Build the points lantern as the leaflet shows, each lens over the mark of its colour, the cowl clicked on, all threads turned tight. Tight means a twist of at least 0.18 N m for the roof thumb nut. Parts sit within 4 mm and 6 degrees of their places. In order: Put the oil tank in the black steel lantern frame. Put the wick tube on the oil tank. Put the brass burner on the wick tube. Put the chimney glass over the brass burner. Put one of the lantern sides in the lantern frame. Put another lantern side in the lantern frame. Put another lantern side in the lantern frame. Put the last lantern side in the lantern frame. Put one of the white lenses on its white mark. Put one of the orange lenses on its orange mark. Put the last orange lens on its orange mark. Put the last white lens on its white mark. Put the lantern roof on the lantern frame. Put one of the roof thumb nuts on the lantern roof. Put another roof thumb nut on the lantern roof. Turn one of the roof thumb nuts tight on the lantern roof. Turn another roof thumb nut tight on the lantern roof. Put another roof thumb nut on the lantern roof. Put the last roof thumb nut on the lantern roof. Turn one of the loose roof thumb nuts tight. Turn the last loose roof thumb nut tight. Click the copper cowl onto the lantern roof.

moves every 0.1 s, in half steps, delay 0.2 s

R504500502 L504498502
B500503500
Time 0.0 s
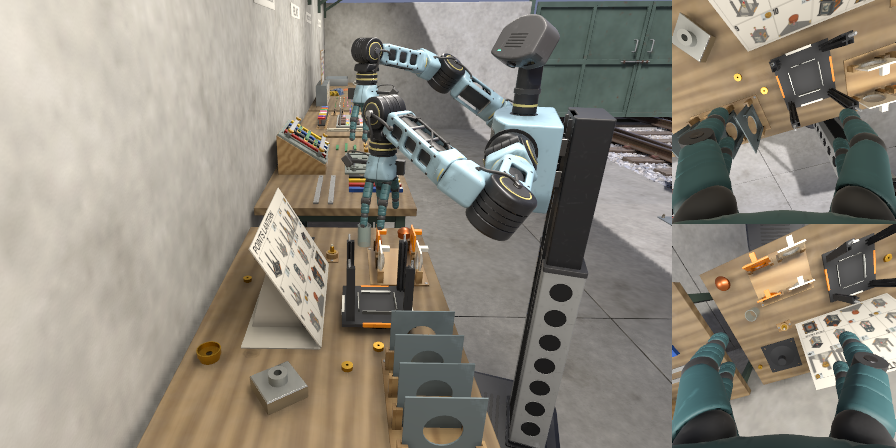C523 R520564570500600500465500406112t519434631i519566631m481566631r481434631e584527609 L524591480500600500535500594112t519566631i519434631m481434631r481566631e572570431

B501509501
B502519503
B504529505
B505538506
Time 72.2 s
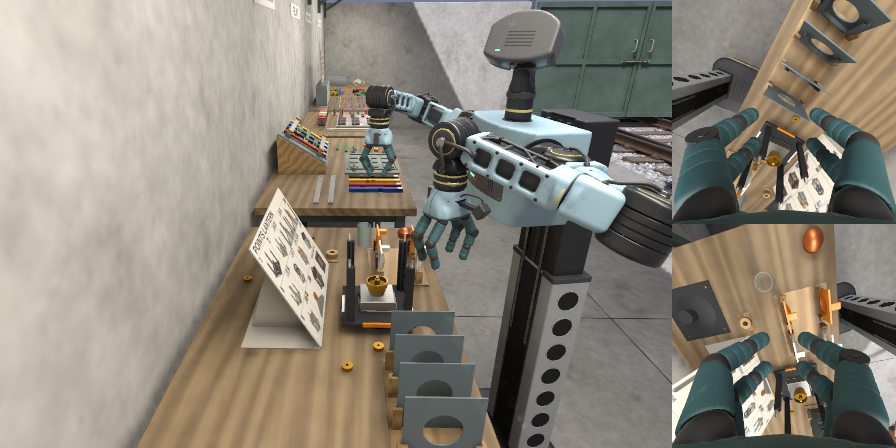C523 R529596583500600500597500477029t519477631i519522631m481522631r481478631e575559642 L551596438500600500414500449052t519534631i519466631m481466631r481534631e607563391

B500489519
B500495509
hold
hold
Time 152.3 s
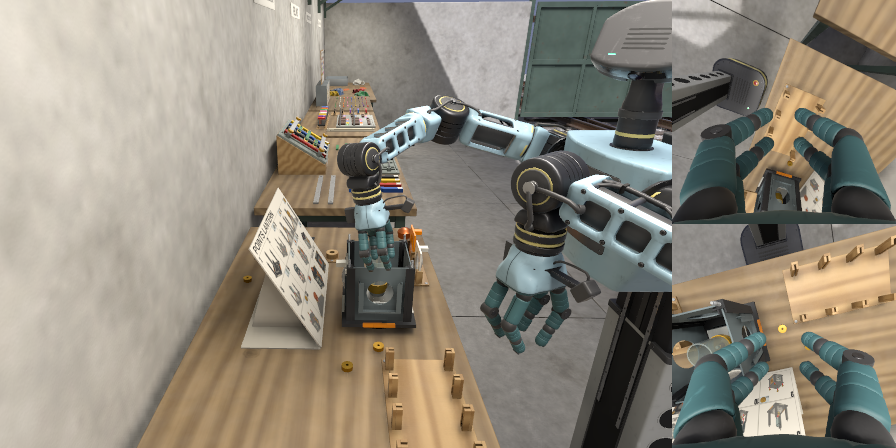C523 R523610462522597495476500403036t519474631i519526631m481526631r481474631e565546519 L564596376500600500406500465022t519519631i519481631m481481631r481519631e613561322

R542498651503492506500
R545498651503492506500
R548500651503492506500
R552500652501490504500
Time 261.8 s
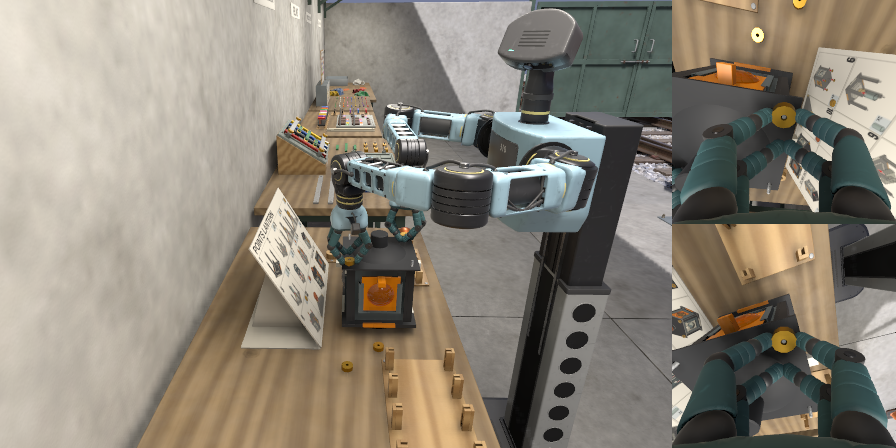C523 R542621513497600493591500459019t518483630i519517631m481504627r481493627e547560593 L506621485500600508400500497019t518517630i519483631m481495627r481506626e551560418

R494500514500606500500 L517498495500604500500e499506501
R497498508500558500500 L511496497500558500500i499523490e497500506
L506498500i499523490
R501498501 Li499523490
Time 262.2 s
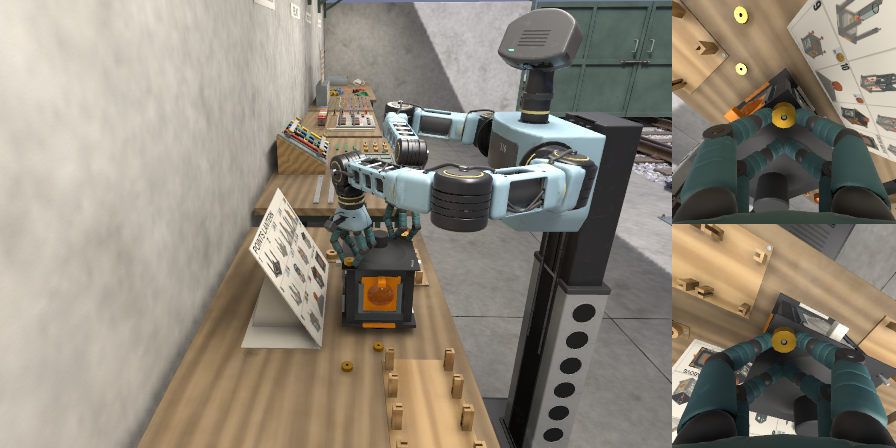C523 R540621515492600497538500408019t518483630i519517631m481504627r481493627e547559593 L509621484506600506424500566019t518517630i519483631m481495627r481506626e551562418

Li499522490
Li498523490
R503498500500498500500t500507498i500489496m500495498r500506498 L503498503500498500500t500492498i499512496m500505498r500495498
R503498500500496500500t500501500i500501500m500499500r500499500 L503498503500494500500t500501500i500501500m500499500r500499500
R503498500500492500500t500498500i500502500m500502500r500498500 L503498503500492500500t500502500i500498500m500498500r500502500
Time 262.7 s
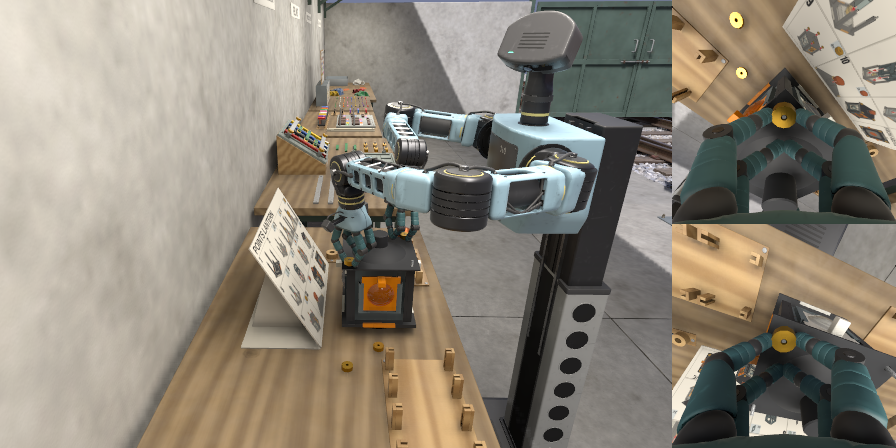C523 R540621515492600497534500406019t518483630i519517631m481505627r481493627e547559593 L509621484506600506428500569019t518517630i519483631m481495627r481506626e550561418

R503500500500490500500t500496500i500504500m500504500r500496500 L501498501500492500500t500504500i500496500m500496500r500504500
R504500496500466500500i500503500m500504500 L497498503500466500500
R509498492500424500500 L491496505499422501500
R513498488500382500500m500510502r500493502e500502503 L486496508499382501500m500492502r500507502
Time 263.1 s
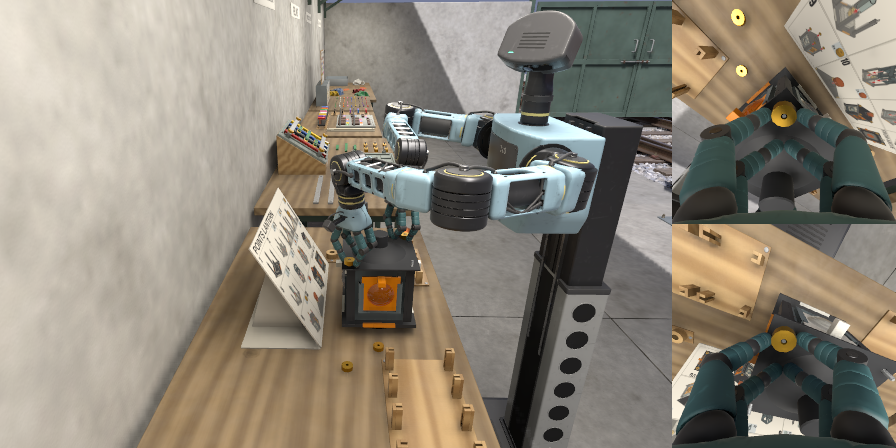C523 R540621515492600497538500407025t518479631i519521631m481507628r481490628e547559593 L509621484506600506425500566025t518521631i519479631m481492627r481509627e550561418

R519498488500358500500m500511503r500491503 L481498507499358501500m500490503r500509503
R521498491500350500500m500511503r500491503 L480498502500350500500m500490503r500510503e500492500
R524498493499348501500r500494502 L480500497500348500500m500493502e498488504
R523498498499348501500m500504501r500496501 L482498493500348500500r500505502
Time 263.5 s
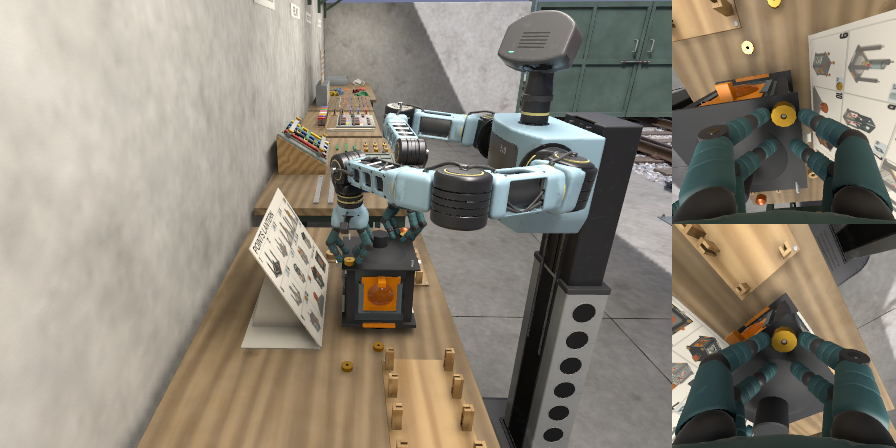C523 R542621513496600493586500448028t518478631i519522631m481516630r481483630e547560593 L507620485501600508400500508028t518522631i519478631m481484629r481516629e550561418

R525500503499346501500 L485500490500348500500m500497501r500503501
R524498508500346500500m500502500 L486496486499348501500
R521500513500346500500r500499500 L490498481499348501500e498488504
R518500516500348500500 L495498480499348501500e498488504
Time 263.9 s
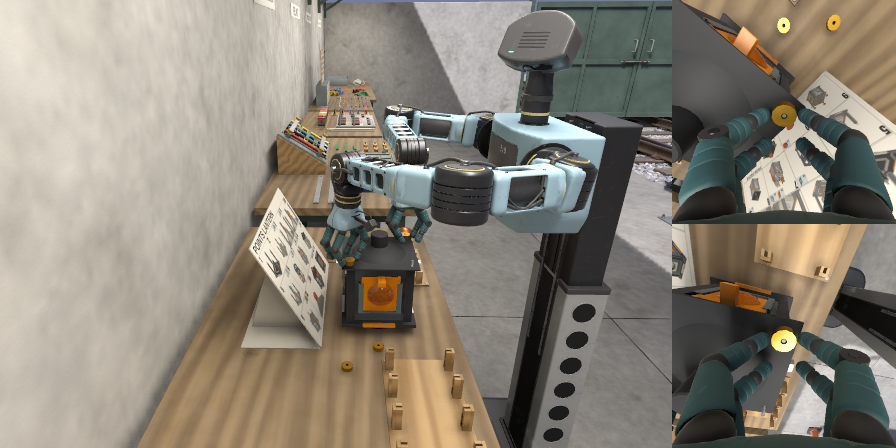C523 R546621513502600492594501533028t518478631i519522631m481521631r481479631e547561593 L503620484494600506430501429028t518522631i519478631m481479631r481522631e551559418

R514500520500348500500 L499500479500348500500e498488504
R509498521500348500500 L505498479500348500500e498492504
R505498523500348500500 L509500480500346500500e498494504
R500500523500348500500 L513498482499346501500e498494504
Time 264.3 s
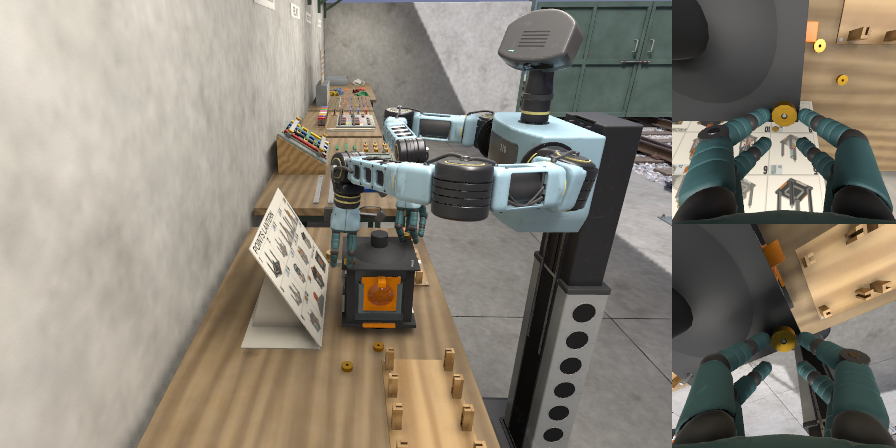C523 R548621515508600497535500594028t518478631i519522631m481523631r481478631e547563593 L502620480492600499509500400028t518522631i519478631m481478631r481522631e551558419

R497500523500346500500 L517498483499348501500e497496506
R492500521500346500500 L521498488500348500500e497496506
R488500517500346500500 L523498492500348500500e498496504
R484498512500348500500 L524498496500348500500e497496506
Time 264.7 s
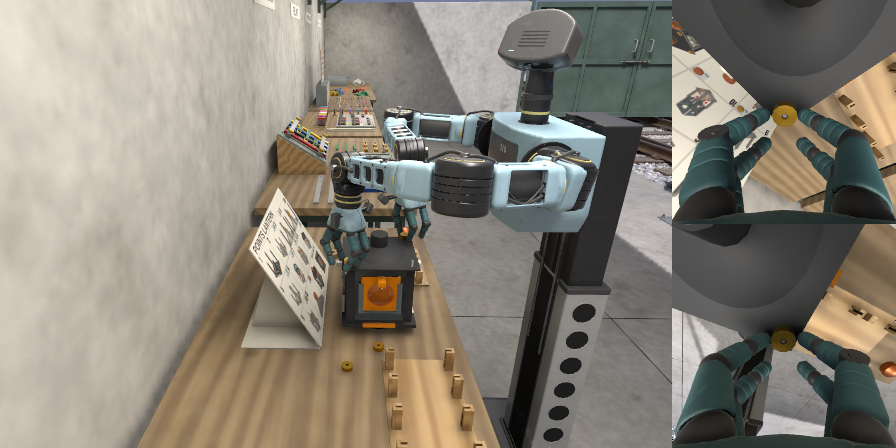C523 R548621519508600504451500587028t518478631i519522631m481523631r481478631e547563593 L504620477495600493582500443028t518522631i519478631m481478631r481522631e551557419

R481498510500348500500 L524498502500348500500
R480498505500348500500 L524500508500348500500
R479500501500348500500 L522500512500348500500
R479500495500346500500 L520500515500348500500e498496504
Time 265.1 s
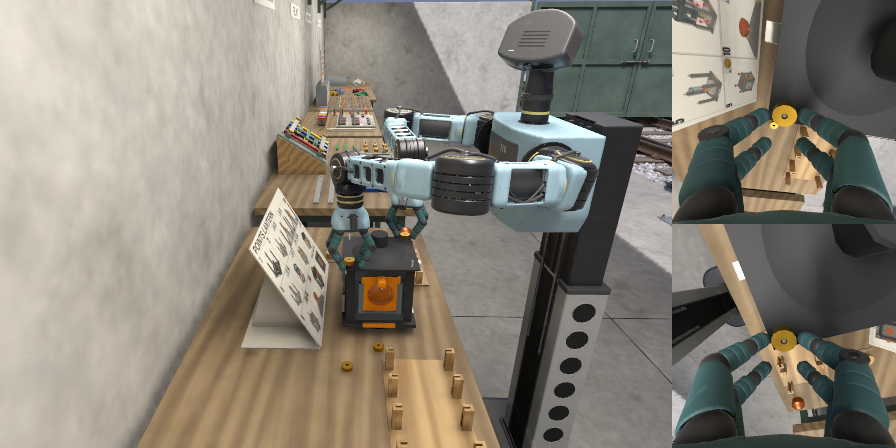C523 R545621521502600508402501518028t518478631i519522631m481523631r481478631e547563593 L507620476502600492597500526028t518522631i519478631m481478631r481522631e551556419

R482500490500346500500 L515498519499348499500
R486500486500346500500 L512498521499348499500
R489500483499348501500e500494497 L508500523499348499500
R492500486499374501500 L504500518499372501500
